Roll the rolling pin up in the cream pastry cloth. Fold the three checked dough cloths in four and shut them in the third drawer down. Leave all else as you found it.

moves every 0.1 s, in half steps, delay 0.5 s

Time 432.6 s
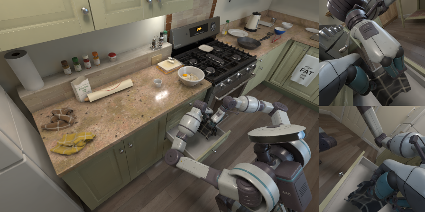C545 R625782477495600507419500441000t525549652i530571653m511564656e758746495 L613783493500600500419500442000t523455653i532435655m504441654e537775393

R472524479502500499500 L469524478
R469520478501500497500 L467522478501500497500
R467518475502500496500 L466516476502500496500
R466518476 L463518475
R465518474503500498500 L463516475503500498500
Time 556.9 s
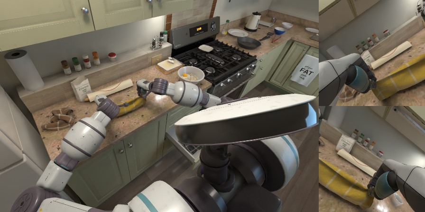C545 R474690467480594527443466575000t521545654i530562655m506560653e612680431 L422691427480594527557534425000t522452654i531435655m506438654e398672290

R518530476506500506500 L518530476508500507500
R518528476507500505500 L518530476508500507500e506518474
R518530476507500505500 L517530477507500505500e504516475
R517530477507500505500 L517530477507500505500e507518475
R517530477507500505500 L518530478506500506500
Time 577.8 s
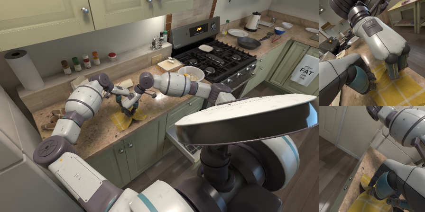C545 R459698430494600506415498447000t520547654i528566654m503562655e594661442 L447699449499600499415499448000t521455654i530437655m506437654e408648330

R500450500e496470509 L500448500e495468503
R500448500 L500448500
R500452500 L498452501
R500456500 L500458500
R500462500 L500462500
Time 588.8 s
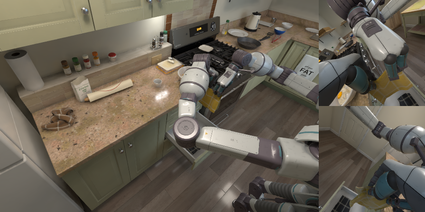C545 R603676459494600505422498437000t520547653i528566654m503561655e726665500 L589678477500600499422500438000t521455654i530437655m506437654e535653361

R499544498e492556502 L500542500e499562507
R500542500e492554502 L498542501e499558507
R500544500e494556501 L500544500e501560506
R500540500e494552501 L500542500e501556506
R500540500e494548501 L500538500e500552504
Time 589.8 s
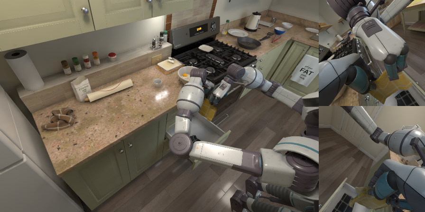C545 R603699459494600505422498437000t520547653i528566654m503561655e722695501 L589701476500600498422499437000t521455654i530437655m506437654e535687365

R500540500e495548503 L498538501e498550505
R500542500e495550503 L500542500e498554505
R500544500e495552503 L501548502e500558504
R500542500e495550503 L501544502e498554505
R500544500e495552503 L500544500e498556505
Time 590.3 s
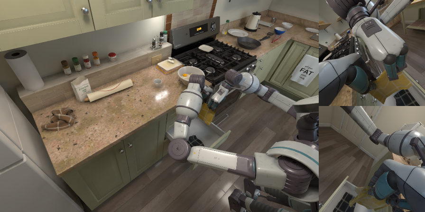C545 R603710459494600504422498437000t520547653i528566654m503561655e721708501 L589712476500600498422499437000t521455654i530437655m506437654e535700366

R500546500e493552504 L500542500e498556505
R500546500e493554504 L500546500e498558505
R500544500e493554504 L498544501e498556508
R500542500e491552505 L498542501e498556508
R500542500e491552505 L500542500e498556508
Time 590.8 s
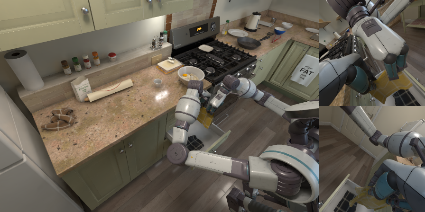C545 R603721459494600504422498437000t520547653i528566654m503561655e720721502 L589723477500600499422499437000t521455654i530437655m506437654e534714368

R500540500e492550507 L500542500e498556508
R500542500e492552507 L500542500e498556508
R500540500e491550508 L500540500e496556509
R500542500e491552508 L500542500e496556509
R500540500e489552509 L500540500e497558511
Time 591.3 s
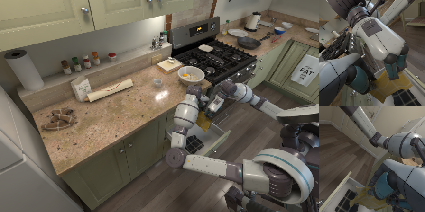C545 R603733459494600505422498437000t520547653i528566654m503561655e718735503 L589734477500600498422499438000t521455654i530437655m506437654e534729370

R502538499e486552508 L500536500e496556514
R502530499e484548512 L500528500e494552515
R500520500e486536508 L500520500e496542514
R499512498e490524503 L500512500501500502500e500530509
R501504497503500501500e496510500 Le505516504
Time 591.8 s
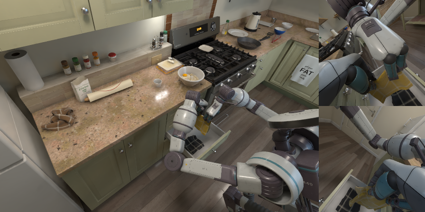C545 R603743459493600505422498437000t520547653i528566654m503561655e715749505 L589745477500600499422499438000t521455654i530437655m506437654e533744372

hold
hold
hold
hold
L500500500
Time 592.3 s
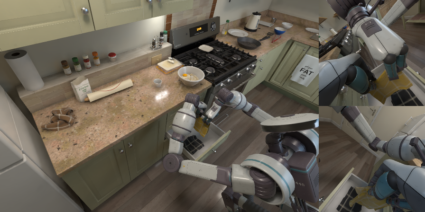C545 R603748459493600505422498437000t520547653i528566654m503561655e712757507 L589749477499600499422499437000t521455654i530437655m506437654e533753375

hold
hold
hold
hold
hold
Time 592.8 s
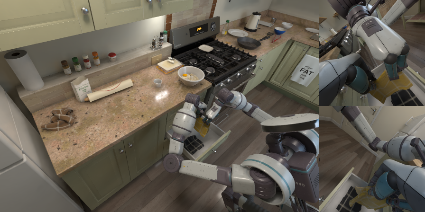C545 R603748459493600506422498437000t520547653i528566654m503561655e713757507 L589749477499600499422499437000t521455654i530437655m506437654e533753376

hold
R498510501 L497510499
R497520499 L496522500
R495534498 L493534499
R493542499 L493540499
R490548499 L490548499
R490552499 L490554499
R490556499 L490558499
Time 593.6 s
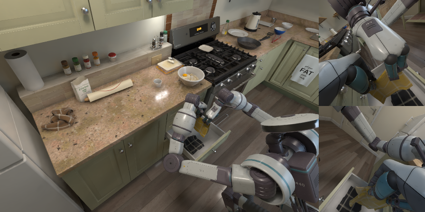C545 R603748459493600506422498437000t520547653i528566654m503561655e713757507 L589750476499600499422499437000t521455654i530437655m506437654e533754375

R492558498 L490558499
R491556496 L488556500502500499500
R491556496 L487556498
R489556497 L489556497
R490556499 L490556499
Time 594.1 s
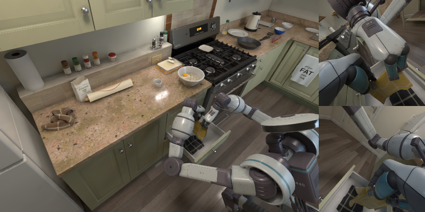C545 R601759459493600506422498437000t520547653i528566654m503561655e715763504 L587761476499600499422499437000t521455654i530437655m506437654e534759371

R492552498 L490552499
R492546498 L490546499
R495534498 L493534499
R496524500 L495526498
R498514501
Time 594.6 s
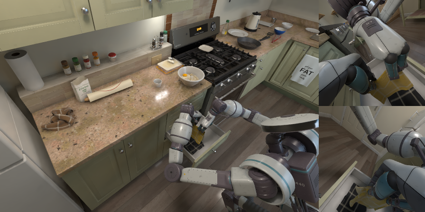C545 R598774458493600506422498437000t520547653i528566654m503561655e717770500 L584776476500600499422500437000t521455654i530437655m506437654e535766365

L498506501
hold
L500500500
L500500500
R503504501 L504504502
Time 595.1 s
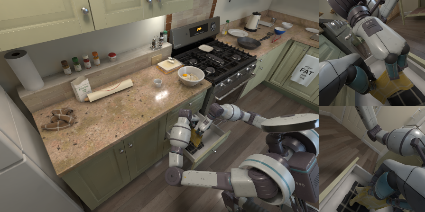C545 R596785458493600506422498437000t520547653i528566654m503561655e719775497 L582786475500600499422500437000t521455654i530437655m506437654e537771361

R507510505 L507510505
R514518508 L512518509
R518522511 L516522512e505504509
R520524514 L521526516
R523526517 L522526518
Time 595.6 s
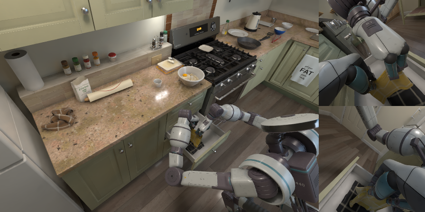C545 R596786458493600506422498437000t520547653i528566654m503561655e719775497 L582787475500600500422500437000t521455654i530437655m506437654e537771361

R525526520498500501500 L524526518
R527526519 L525524520499500503500
R528524521498500501500 L526524522
R528522521499500503500 L527522524499500503500
R529522523497500502500 L526522522498500504500
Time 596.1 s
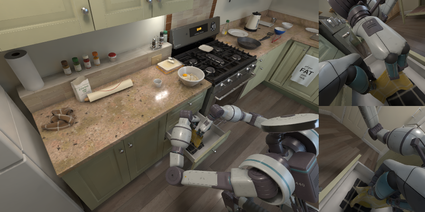C545 R599790460493600506422498437000t520547653i528566654m503561655e724776496 L585792478500600499422499437000t521455654i530437655m506437654e538772362

R529522523497500502500 L527520524
R527522524 L527520524499500503500
R527522524499500503500 L526522522499500503500
R527522524499500503500 L526522522499500503500
R528524521 L526522522499500503500
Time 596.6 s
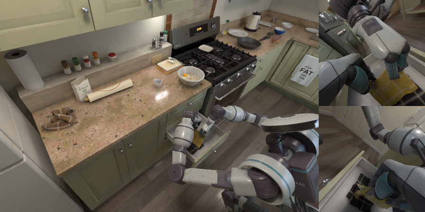C545 R607797466492600504423496437000t520547653i528566654m503561655e737777494 L593799484498600498422497437000t521455654i530437655m506437654e543776369

R525524520498500501500 L526524522498500501500
R525526520 L523526521
R523526521 L523528521
R524528518498502501500 L522528519501500502500
R524528518 L522528519
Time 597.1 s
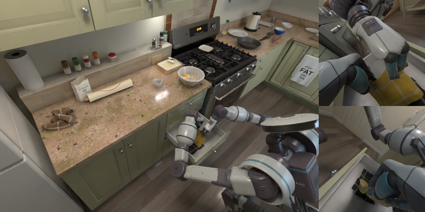C545 R614803472489599503423493437000t520547653i528566654m503561655e748777492 L599804489496600497422494437000t521455654i530437655m506437654e548778376

R523530521 L522528519499500503500
R522530519 L522528519
R522528518e526492497 L522526519
R524528518 L522528519502500499500
R524528518502500499500 L522528519
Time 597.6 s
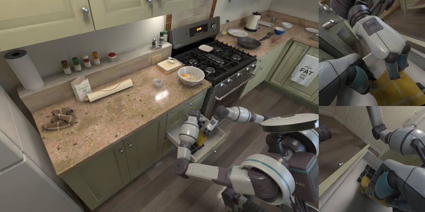C545 R620810477488599501422492437000t520547653i528566654m503561655e756776489 L606811495495600496422493437000t521455654i530437655m506437654e553780381

R522528518 L522530519503500498500
R522528518503500498500 L522528518
R522528518502500496500 L518528515501500497500
R520524514 L518524515501500497500
R514518513 L514520513
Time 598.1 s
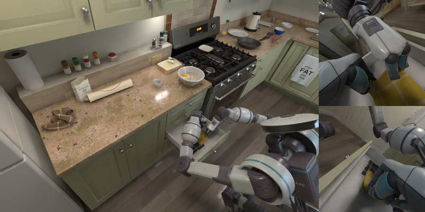C545 R626817482488599501422492437000t520547653i528566654m503561655e762775488 L612819500494600495422493437000t521455654i530437655m506437654e558783386

R511512507 L509514508502500499500
R506506503502500499500 L505506504
R503504501
hold
hold
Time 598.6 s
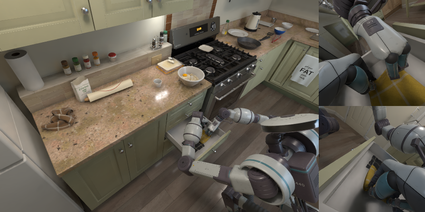C545 R631824487490599503422494437000t520547653i528566654m503561655e766774486 L617826504497600496422495437000t521455654i530437655m506437654e563786388

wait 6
L501502502502500499500
R504502502502500496500 L505502504504500495500e497500495
R507504505505500493500 L506504506506500494500e501504493
R508504507507500492500 L506504506507500492500
R507504505507500492500 L507504505507500492500
R505502504505500493500 L505502504506500494500
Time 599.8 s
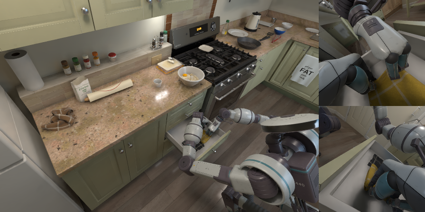C545 R632825487490599503422495437000t520547653i528566654m503561655e766774486 L618827505497600497422496437000t521455654i530437655m506437654e563787388

hold
hold
hold
Rt505532486i501483492m504491495 Lt505466485i498522490m501508495
Rt503514494i502496497m503502498 Lt502484493i499506496m500497498
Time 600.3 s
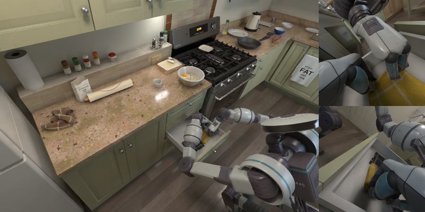C545 R634826489496600508422502437000t520547654i528566654m503561655e765773488 L620828506503600502422503437000t521455654i530437655m506437654e564789386

Rt502493499i502512500m501514499 Lt501505499i499487501m500486500
Rt501485500i502517501m500517500 Lt500513500i499481501m500486500
Rt501481501i501518501m500518500 Lt501517501i500478501m500482501
R500500500t500487501i500510501m501512501 Lt500512501i500488499m500490501
Rt500496500i500502500m500505500 Lt500504500i500497498
hold
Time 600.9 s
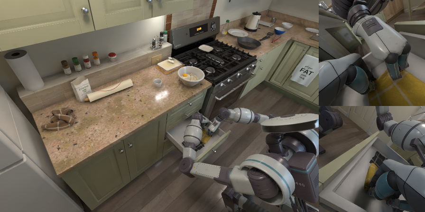C545 R634826489497600508422503437000t520548653i529567654m506565654e765773488 L620828507503600503422504437000t521454653i530435655m506434654e564789386

Rt500501500 Li500501500
hold
Lm500501500
hold
hold
